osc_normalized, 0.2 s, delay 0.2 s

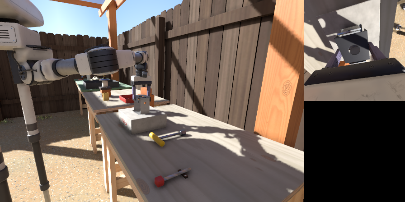R 719 73 174, -2 0 -100, -98 -20 2, 80. Base. Camera 518 -798 358, 28 93 -23, 96 -29 1

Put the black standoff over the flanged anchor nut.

[0.002, -0.001, -0.131, -0.005, 0.018, 0.000, -0.27, 0.000, 0.000, 0.000]
